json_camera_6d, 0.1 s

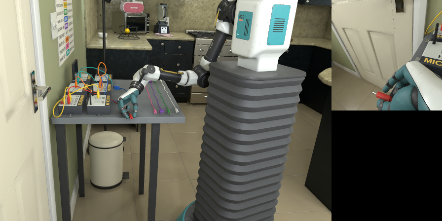R -155 22 1309, 26 90 -36, -91 10 -41, 7, tips 16 32 125, 15 62 126, 7 44 74, -10 40 66, -21 39 59. Base. Camera 1338, 6 -94 -34
{"arm": {"position": [-0.155, 0.022, 1.309], "rotation": [0.329, -0.433, -0.839, -0.909, 0.096, -0.406], "gripper": 0.007, "thumb": [0.016, 0.032, 0.125], "index": [0.015, 0.062, 0.126], "middle": [0.007, 0.044, 0.074], "ring": [-0.010, 0.040, 0.066], "little": [-0.021, 0.039, 0.059]}, "base": [0.000, 0.000, 0.000]}

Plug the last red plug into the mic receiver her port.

{"arm": {"position": [-0.154, 0.023, 1.311], "rotation": [0.330, -0.433, -0.839, -0.908, 0.095, -0.407], "gripper": 0.000, "thumb": [0.015, 0.036, 0.124], "index": [0.015, 0.056, 0.126], "middle": [0.007, 0.044, 0.074], "ring": [-0.010, 0.040, 0.066], "little": [-0.021, 0.039, 0.059]}, "base": [0.000, 0.000, 0.000]}
